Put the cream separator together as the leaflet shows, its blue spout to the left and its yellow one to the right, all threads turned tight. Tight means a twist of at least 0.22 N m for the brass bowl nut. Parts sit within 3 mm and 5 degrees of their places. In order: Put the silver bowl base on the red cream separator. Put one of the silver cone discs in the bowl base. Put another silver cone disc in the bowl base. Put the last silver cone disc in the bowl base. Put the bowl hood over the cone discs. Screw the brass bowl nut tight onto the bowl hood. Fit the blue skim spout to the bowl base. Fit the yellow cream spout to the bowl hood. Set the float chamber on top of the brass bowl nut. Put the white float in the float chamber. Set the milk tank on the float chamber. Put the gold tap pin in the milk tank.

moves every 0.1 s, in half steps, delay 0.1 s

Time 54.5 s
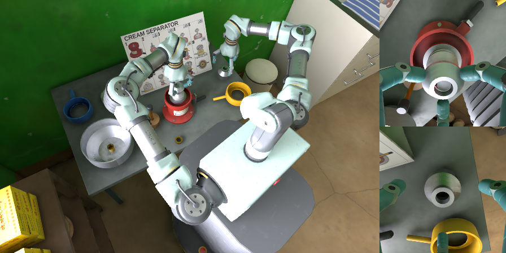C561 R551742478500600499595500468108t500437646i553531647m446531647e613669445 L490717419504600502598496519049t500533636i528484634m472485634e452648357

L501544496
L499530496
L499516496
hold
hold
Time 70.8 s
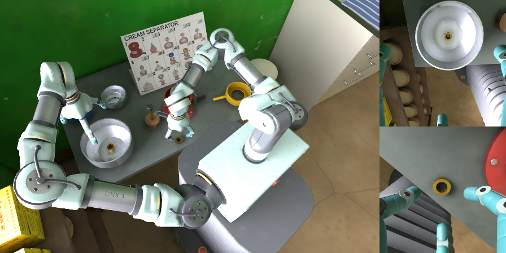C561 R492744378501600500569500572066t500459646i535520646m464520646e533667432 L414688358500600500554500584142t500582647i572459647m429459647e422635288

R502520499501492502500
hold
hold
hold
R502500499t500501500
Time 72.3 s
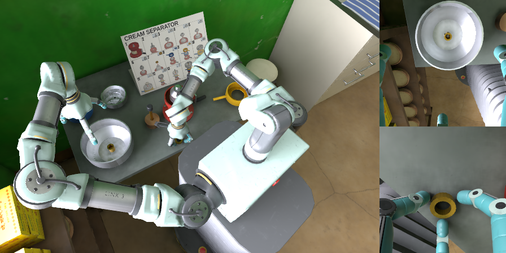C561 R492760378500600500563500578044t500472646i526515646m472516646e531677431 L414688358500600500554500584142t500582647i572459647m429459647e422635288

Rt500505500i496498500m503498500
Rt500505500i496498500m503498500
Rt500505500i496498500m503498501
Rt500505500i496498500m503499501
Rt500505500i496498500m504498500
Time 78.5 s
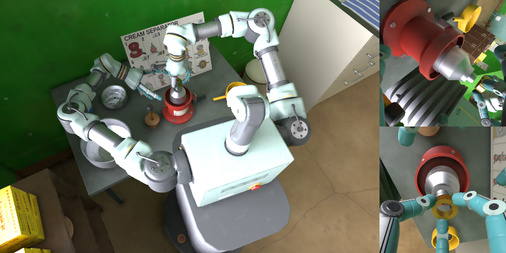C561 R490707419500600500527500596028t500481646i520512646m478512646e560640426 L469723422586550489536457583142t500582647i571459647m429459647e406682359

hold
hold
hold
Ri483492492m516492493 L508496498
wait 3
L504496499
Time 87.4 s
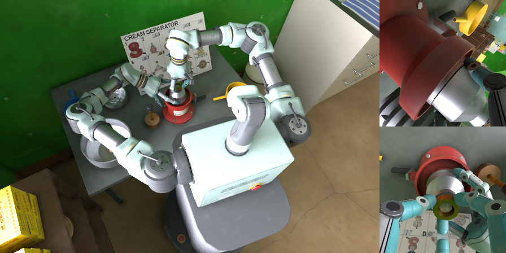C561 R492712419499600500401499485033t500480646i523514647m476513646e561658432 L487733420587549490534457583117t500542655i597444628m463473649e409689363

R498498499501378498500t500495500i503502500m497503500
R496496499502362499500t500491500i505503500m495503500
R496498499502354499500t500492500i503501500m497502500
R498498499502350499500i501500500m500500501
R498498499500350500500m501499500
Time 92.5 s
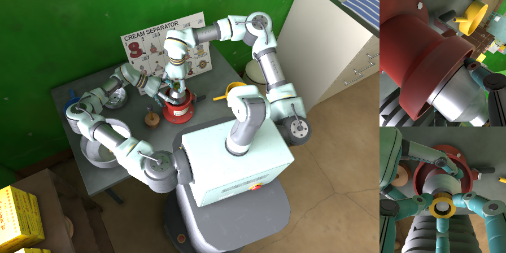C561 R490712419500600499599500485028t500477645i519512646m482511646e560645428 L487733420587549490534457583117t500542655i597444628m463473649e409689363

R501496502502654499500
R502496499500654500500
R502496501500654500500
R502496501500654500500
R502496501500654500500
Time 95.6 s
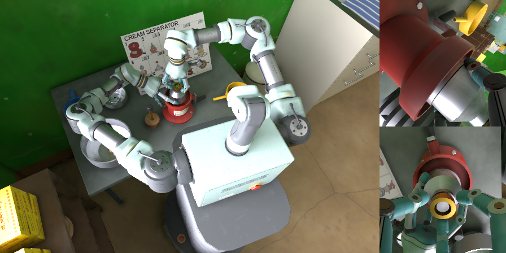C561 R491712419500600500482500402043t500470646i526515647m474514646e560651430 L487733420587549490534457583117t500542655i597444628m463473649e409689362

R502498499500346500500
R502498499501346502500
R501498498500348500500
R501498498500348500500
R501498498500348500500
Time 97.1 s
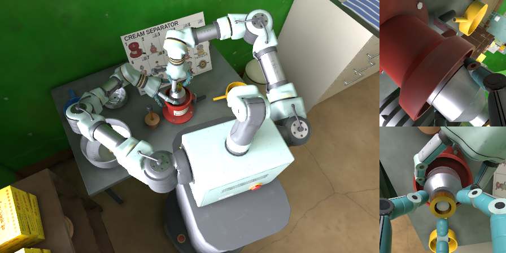C561 R491712419501600500512500599044t500470646i527515647m474515646e559641426 L487733420587549490534457583117t500542655i597444628m463473649e409689362

R501498498500348500500
R501498498500348500500
R501498498500372500500
R502498499500416500500
hold
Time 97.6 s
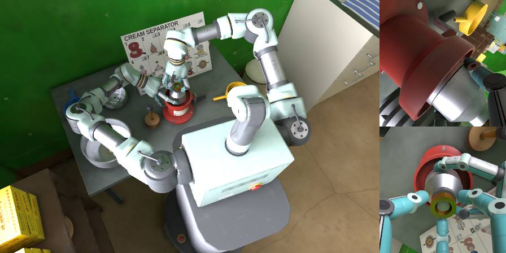C561 R491712419500600500423500564044t500470646i527515647m474515646e559640426 L487733420587549490534457583117t500542655i597444628m463473649e409689362

hold
hold
hold
R501498498500504500500t500503500i496498500m503499500
R499498498500508500500t500510500i491495500m509495500
R499498498500514500500t500507498i490494496m510495497
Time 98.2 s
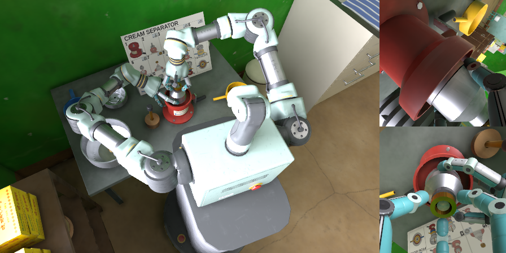C561 R491712419500600500417500556044t500470646i526515647m474515646e559640426 L487733420587549490534457583117t500542655i597444628m463473649e409689362

R501498498500520500500t500501500i498499500m501499500
R501498498500538500500t500501500i496498499m502499500
R501498498500560500500t500515495i481490491m517490492
R501498498500592500500t500527486i467482478m532482479
R502498499501620502500t500532481i462479470m537478470
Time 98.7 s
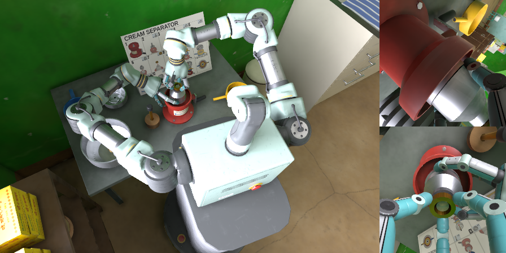C561 R490712419501600500429500571030t500476646i520511646m480512646e559640426 L487733420587549490534457583117t500542655i597444628m463473649e409689362

R501498498501640502500t500526486i468481478m531482478
R501498498501650502500t500521490i475484484m524485484e500516508
R501498498500652500500t500522489i474483483m526485483
R502498499500654500500t500524487i471482480m529483480
R502498499500654500500t500527485i468480476m531481477
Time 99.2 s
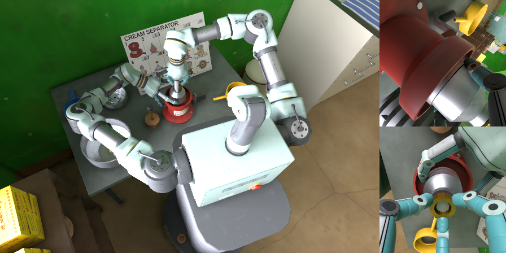C561 R490712419500600500513500599028t500478645i519512646m482511645e559642427 L487733420587549490534457583117t500542655i597444628m463473649e409689362

R502498499500654500500t500528484i466479475m532480475
R502498499500654500500
R500498500500654500500i467479475
R500498500500654500500
R502498499500652500500
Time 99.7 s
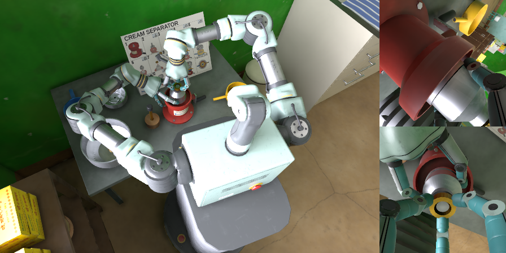C561 R490713419500600499593500537028t500478645i519511646m482511645e560644427 L487733420587549490534457583117t500542655i597444628m463473649e409689362

R502496499500652500500e500524508
R502498499500652500500
R502498499500654500500
R502496499500654500500
R502498499500654500500
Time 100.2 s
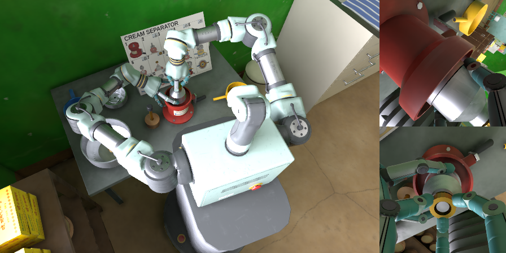C561 R490713419500600499578500437028t500478645i519511646m482511645e560648429 L487733420587549490534457583117t500542655i597444628m463473649e409689363

R502498499500654500500
R502498499500654500500
R502498499500654500500
R502496499500654500500
R502496499500654500500
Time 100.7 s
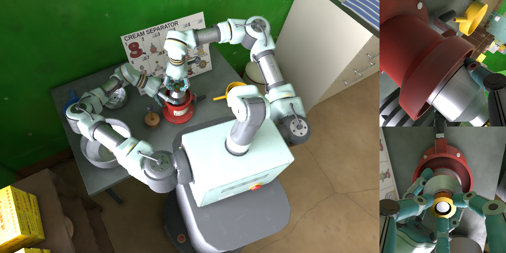C561 R490713419499600500483500402028t500478645i519511646m482511645e560651430 L487733420587549490534457583117t500542655i597444628m463473649e409689363

R502498499500652500500
R501498498500652500500
R503498497500652500500
R501496498500646500500
R501496498500606500500
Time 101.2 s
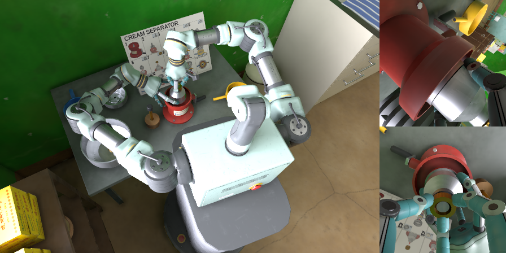C561 R490713419500600500406500467028t500478645i519511646m482511645e560655431 L487733420587549490534457583117t500542655i597444628m463473649e409689363

R501496498500562500500
Rt500526486i470479478m530481478
Rt500520490i477483485m523485485
hold
hold
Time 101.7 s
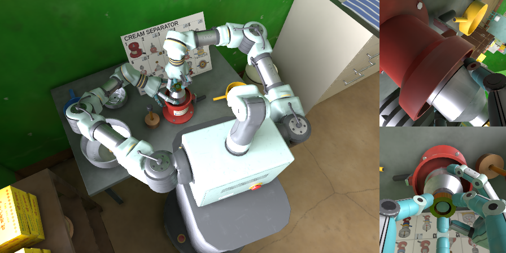C561 R490713419500600500401500514028t500477645i520511646m482511645e559658431 L487733420587549490535457583117t500542655i597444628m463473649e409689362

R503498497500494500500t500511496i487491494m512492494
R503498497500484500500t500501500i499500500m501500500
R503498497500462500500t500499500i501501500m499501500
R502498499500436500500t500498500i502501500m499501500
R502498499500402500500t500497499i503501499m498502499
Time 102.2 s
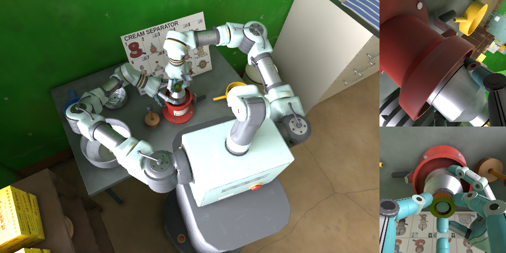C561 R490713419500600500400500502032t500475646i521513646m479512646e559657431 L487733420587549490534457583117t500542655i597444628m463473649e409689362

R502498499500376500500t500495500i505501500m496503500
R502496499500358500500i505502500m495504500
R501498498500352500500t500497501
R501496498498348501500m498501501
R501498498498348501500
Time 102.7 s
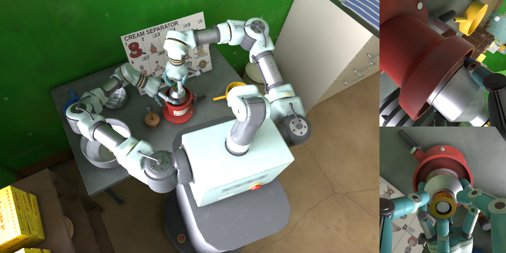C561 R490713419500600500443500418044t500470646i527515646m474516646e560652430 L487733420587549490534457583117t500542655i597444628m463473649e409689362

R502498499500346500500
R502498499500346500500
R501498498500346500500
R502498499500346500500
R501498498500346500500
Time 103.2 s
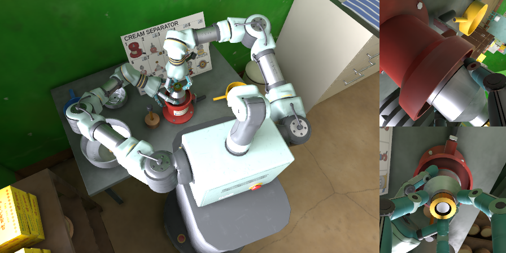C561 R490713419500600499535499406045t500470647i527515646m474515647e560648429 L487733420587549490534457583117t500542655i597444628m463473649e409689362

R502498499500346500500
R501496498500346500500
R502496499500346500500
R503498497500348500500
R502498499500348500500
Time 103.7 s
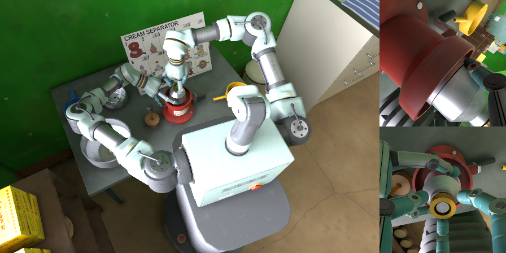C561 R490713419501600500599499485045t500470647i527515646m474515647e559645428 L487733420587549490534457583117t500542655i597444628m463473649e409689362

R501498498498346501500
R501498498498346501500
R501498498498346501500
R502498499500346500500
R502498499500346500500
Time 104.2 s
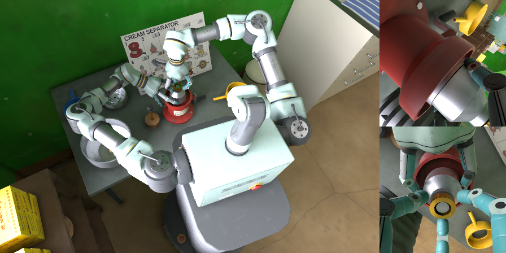C561 R490713419501600500561500579045t500470647i527515646m474515647e559642427 L487733420587549490534457583117t500542655i597444628m463473649e409689362

R502496499501346502500
R501496498500348500500
R503498497500348500500
R501498498500348500500
R502498499500354500500
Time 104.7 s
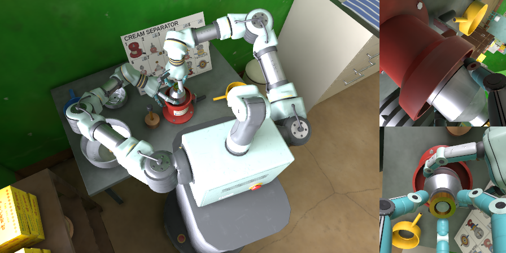C561 R490713419500600501461500592045t500470647i527515646m474515647e559641426 L487733420587549490534457583117t500542655i597444628m463473649e409689362

R502498499500392500500
hold
hold
hold
hold
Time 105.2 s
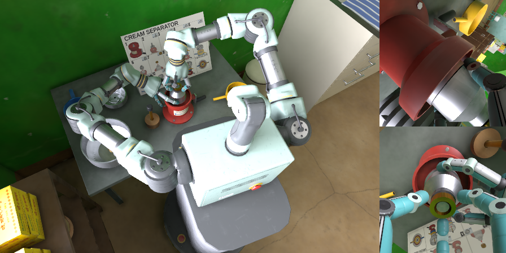C561 R490713419500600500417500556045t500470647i527515646m474515647e559640426 L487733420587549490534457583117t500542655i597444628m463473649e409689362

hold
R502498499500504500500t500508500i493497500m508496500
R502498499500508500500t500503499i496498499m505497498
R502498499500512500500t500514495i483490493m518490492
R501498498500518500500t500504500i496498500m504497500
R501496498500538500500t500500501i499500500m500500501
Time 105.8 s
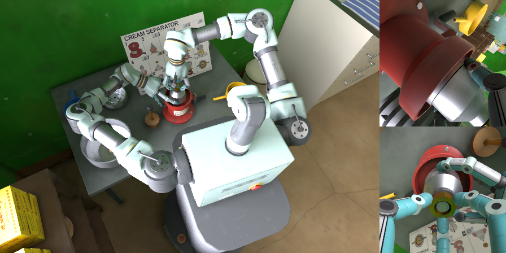C561 R490713419500600500419500559030t500476645i521512645m481511645e559640426 L487733420587549490534457583117t500542655i597444628m463473649e409689362

R501496498500560500500t500512495i484491492m515491492
R501498498500594500500t500525486i469483479m530482478
R501498498501622502500t500530481i464479472m535479470e500516506
R501496498501640502500t500529482i465480473m534479472
R501496498501648502500t500528483i466479474m534480473
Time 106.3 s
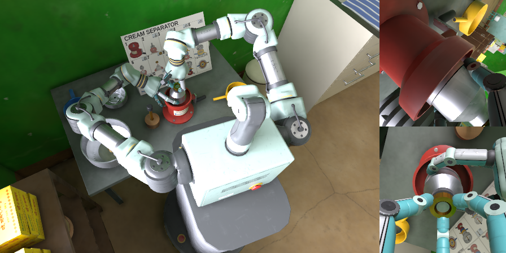C561 R491713419500600500462500593028t500478645i519512645m482511644e559641426 L487733420587549490534457583117t500542655i597444628m463473649e409689362

R500496500500652500500
R500496500500654500500
R500496500500654500500
R500496500502654499500
R500496500500654500500
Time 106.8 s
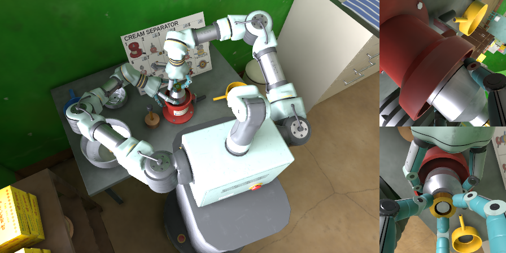C561 R490713419500600500562500579027t500478645i519512645m482511644e559643427 L487733420587549490534457583117t500542655i597444628m463473649e409689362

R500496500500654500500
R502496499500654500500
R502496501502654499500 Lt500491497
R502496501502654499500 Lt500492497
R502496501500652500500 Lt500492497
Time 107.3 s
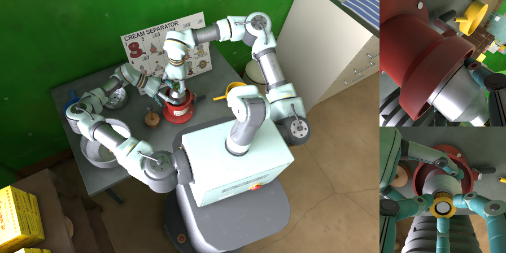C561 R490713419501600500599499485027t500478645i519512645m482511645e559645428 L487733420587549489535457583118t500544654i597444628m463475649e409689363

R502496499500652500500e500522508 Lt500484496
R502496499500654500500 Lt500476496
R504496499500654500500 Lt500472495
R504496499500654500500
R504496499500654500500i467478474
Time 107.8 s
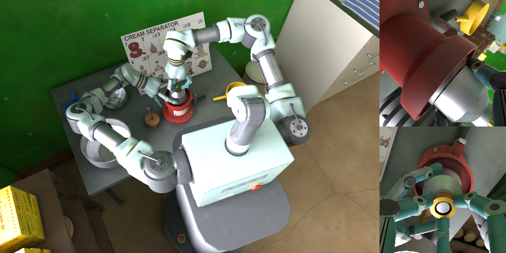C561 R490713419500600499535499406027t500478645i519512645m482511645e560648429 L487733420586549489535457583117t500545653i597444628m464476649e409689363

R504496499500654500500
R504496499500654500500
R502496499500652500500
R504496499500652500500
R501496498500652500500
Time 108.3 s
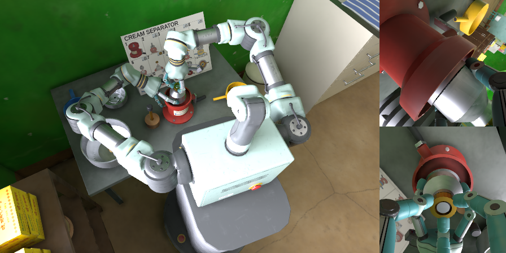C561 R490713419500600500435500424027t500478645i520512645m483511644e560652430 L487733420586549489535457583117t500544653i597444628m464475649e409689363

R503496497500654500500e496534507
R503496497500646500500
R501496498500606500500
R501496498500560500500
R501496498
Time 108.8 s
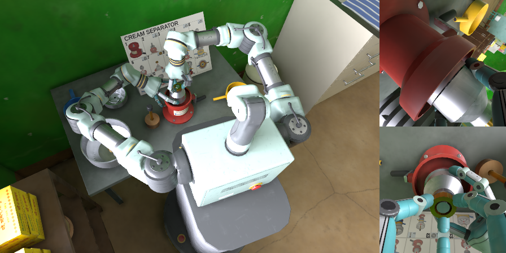C561 R490713419500600500400500507027t500478645i520512645m483511644e560658432 L487733420586549489535457583117t500543653i597444628m464475649e409689363

R501496498500508500500
Rm532479474
hold
hold
hold
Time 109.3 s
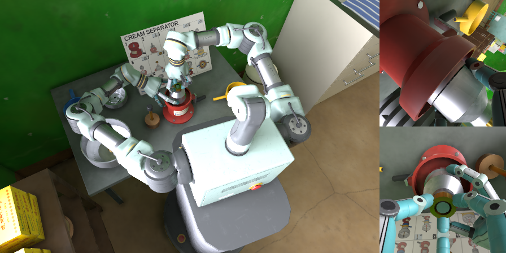C561 R490713419500600500401500513027t500478645i519512645m483511644e559658432 L487733420586549489535457583117t500543653i597444628m464475649e409689362

hold
R501494498
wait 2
R501494498500494500500t500515493i481488490m518488489
R501494498500486500500t500501500i499500500m501500500
R501494498500464500500t500499500i501501500m499501500
R503494497500438500500t500498500i502501500m499502500
R503496497500402500500t500497499i503501499m499502499
R503498497500376500500i502500500
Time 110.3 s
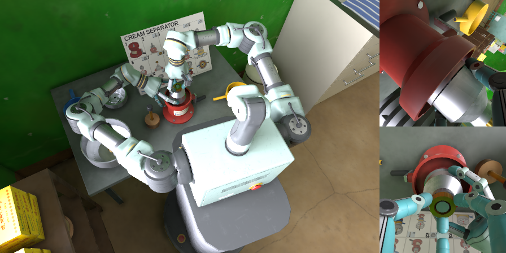C561 R490713419500600500400500497033t500475646i521514645m480512645e559657431 L487733420586549489535457583117t500543653i597444628m464475649e409689362

R502498499500358500500t500499500
R502498499500350500500
R502496499500348500500
R501498498500348500500
R501498498500346500500
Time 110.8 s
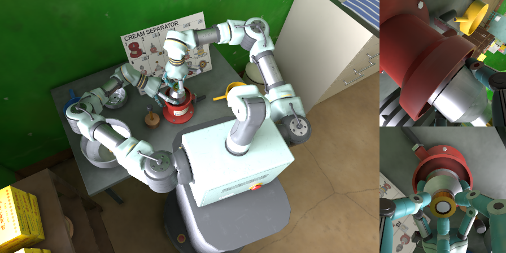C561 R490713419500600500443500418036t500473645i523514645m479513645e560652430 L487733420586549489535457583117t500543653i597444628m464475649e409689362

R502498499500346500500
R502498499500346500500
R502498499500346500500m498501501
R501496498500346500500t500499500i501500500m497501501
R502498499500346500500
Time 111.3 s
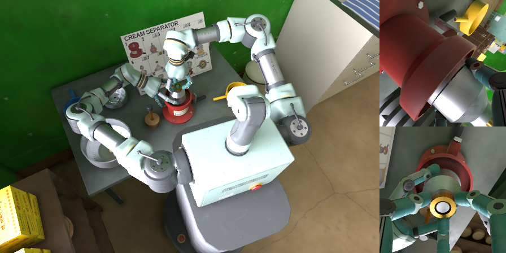C561 R490713419500600500545500411036t500473645i523514645m479513645e559648429 L487733420586549489535457583117t500543653i597444628m464475649e409689363

R502496499500348500500t500498501i502501501m497501501
R502498499500348500500t500498501i502501501
R503498497498348501500t500498501i502501501m498501501
R501498498498346501500t500498501
R501498498500346500500i501501500m499501500
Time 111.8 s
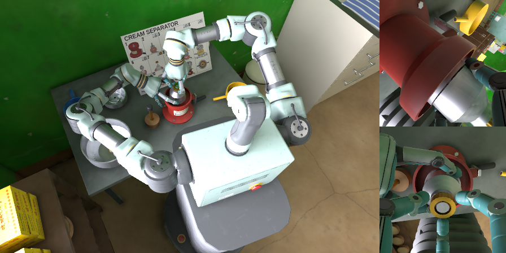C561 R490713419501600500600499506042t500471646i525515646m475515646e559644427 L487733420586549489535457583117t500543653i597444628m464475649e409689363

R502498499500346500500
R502498499500346500500m499500500
R502498499500346500500
R501496498500346500500
R501496498500346500500
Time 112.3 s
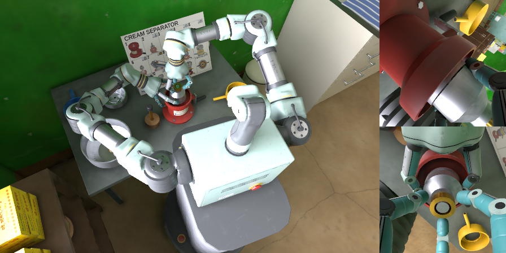C561 R490713419501600500552499585044t500470647i526515646m474515646e559642426 L487733420586549489535457583117t500543653i597444628m464475649e409689363

R501496498500346500500
R504498499500346500500
R504498499500346500500
R502498499500354500500
R502498499500394500500
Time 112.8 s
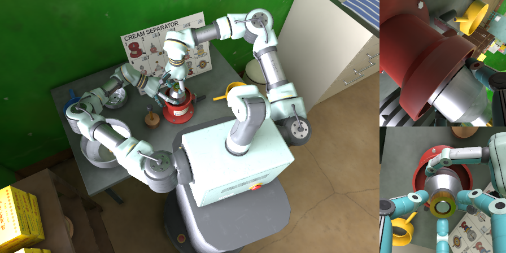C561 R490713419500600501451499587044t500470647i526515646m474515646e559640426 L487733420586549489535457583117t500543653i597444628m464475649e409689363

R502498499500440500500
hold
hold
hold
R501498498
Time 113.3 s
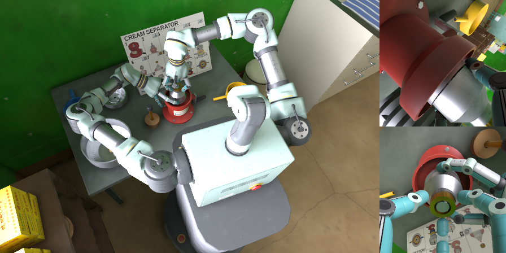C561 R490713419500600501417499555044t500470647i526515646m474515646e559640426 L487733420586549489535457583117t500543653i597444628m464475649e409689363

hold
hold
R501500498
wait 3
R504500499500504500500t500505499i497498500m503498500
R504500501500508500500t500511499i491494500m510495500
R504500501500512500500t500508497i491494497m510495497
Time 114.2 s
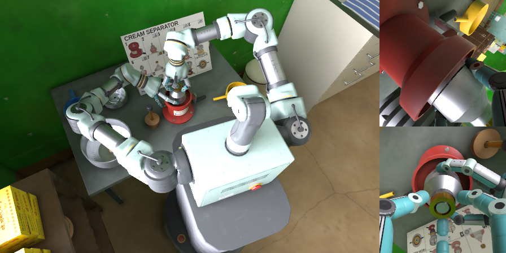C561 R490713419500600501417500556041t500472646i525515646m475514646e559640426 L487733420586549489535457583117t500543653i597444628m464475649e409689363

R502500499500518500500t500501500i499499500m502499500
R502498499500538500500t500504499i493496498m506496498
R502498499500560500500t500518493i477488488m521488489
R502498499500594500500t500529484i464481475m533480476
R501498498500620500500t500526486i468483479m529482480
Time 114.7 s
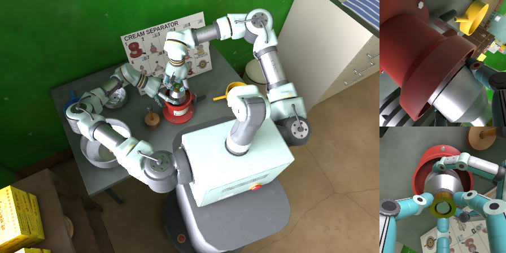C561 R490713419500600500433500574029t500477646i521511646m482511646e559640426 L487733420586549489535457583117t500543653i597444628m464475649e409689363

R501498498500638500500t500522488i472484482m525484483e500516506
R501496498500646500500t500522489
R502496499501650502500i472483482
R502496499500650500500
R502498499500650500500
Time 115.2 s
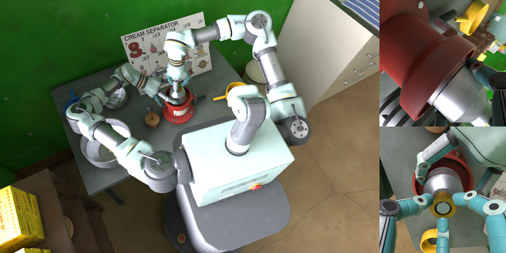C561 R491714419500600500522500598028t500478646i520512646m482511645e559642427 L487733420586549489535457583117t500543653i597444628m464475649e409689363

R500498500500650500500
R502498499502652499500t500524487i470483480m527483482
R502496499502652499500t500527485i467481476m530481478
R502496499500652500500t500530482i464479472m533479474
R502496501500650500500t500531481i463478470m534479472
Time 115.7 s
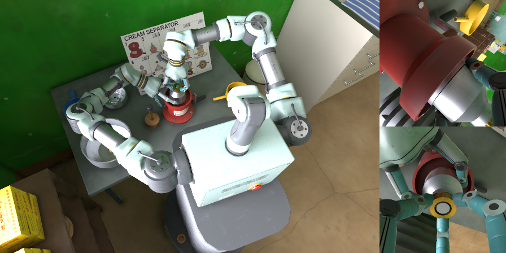C561 R490714419501600500598499520028t500478645i520512646m482511645e559645428 L487733420586549489535457583117t500544653i597444628m464475649e409689363

R502496501500650500500
R502496501500652500500
R502496501500652500500
R504496501500652500500e500524508
R504496499500650500500
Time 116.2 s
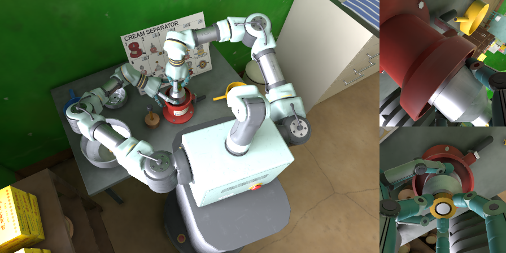C561 R490714419500600499574499433028t500478645i519512646m482511645e560647429 L487733420586549489535457583117t500544653i597444628m464475649e409689363

R504496499502650499500
R504496499500652500500
R504496499500646500500
R504496499500620500500
R504496499500590500500
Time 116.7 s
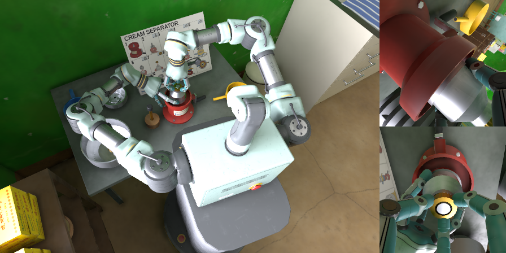C561 R490714419499600500481500402028t500479645i521511646m483512645e560651430 L487733420586549489535457583117t500544653i597444628m464475649e409689363

R504496499500568500500t500530482m531475474
R504496499500556500500m527473475
R503496497499544498500i456484469m524472476
R502498499500496500500t501530482i455486469m522470476 L501498498500500500500
Rt501530482i458488470m526466472
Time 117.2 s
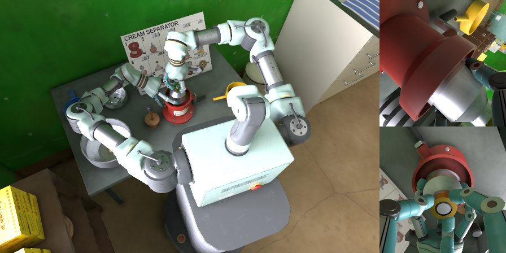C561 R490714419499600500442500419027t500479645i522504645m487518645e560653431 L487733420586549489535457583117t500544653i597444628m464475649e409689363

Rt501530482i459489471
R502496499t501530482m528466471
L503498497
R502496499500502500500t501529483i460489472m528465471
R502496499500514500500
